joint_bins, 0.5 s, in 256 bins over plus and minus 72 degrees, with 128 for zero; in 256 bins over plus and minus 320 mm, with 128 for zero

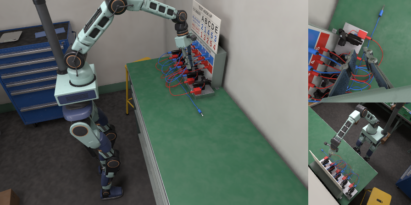R joints 10 40 18 79 -30 56 70, 656 -51 1062, 18 -22 -96, -78 -63 0, 21. Torso joints 428. Base. Camera 203 -1167 1772, 15 75 -64, 97 -24 -6

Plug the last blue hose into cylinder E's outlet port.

138 143 117 120 130 124 144 40 128 128 128 128
